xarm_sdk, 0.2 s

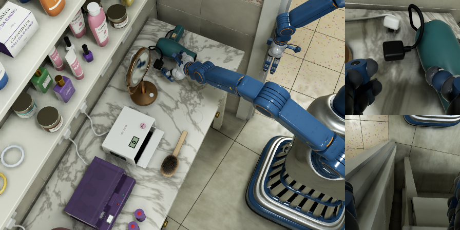R 385 -227 35, 0 0 -100, 0 100 0, 115, tips 0 -72 116, 15 70 117, -15 70 117. L 757 22 81, 76 -24 -60, -14 -97 21, 54, tips 0 39 115, 15 -37 117, -15 -37 117. Camera 306 847 1577, 21 -37 -90, -90 -43 -3
right.set_servo_cartesian([385.4, -227.0, 35.3, 180.0, 0.0, -180.0])
right.set_gripper_position(850)
right.move_thumb(0.0, -71.6, 115.8)
right.move_index(15.2, 70.4, 117.4)
right.move_middle(-15.2, 70.4, 117.4)
left.set_servo_cartesian([756.8, 22.0, 81.4, 160.3, -50.6, 7.4])
left.set_gripper_position(400)
left.move_thumb(0.0, 39.1, 115.5)
left.move_index(15.2, -37.5, 117.1)
left.move_middle(-15.2, -37.5, 117.1)

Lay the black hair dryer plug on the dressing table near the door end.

right.set_servo_cartesian([385.7, -226.9, 35.0, 180.0, 0.0, -180.0])
left.set_servo_cartesian([774.3, 22.7, 67.3, 160.1, -50.8, 6.8])
left.set_gripper_position(337)
left.move_thumb(0.0, 35.6, 115.0)
left.move_index(15.2, -34.6, 116.6)
left.move_middle(-15.2, -34.6, 116.6)
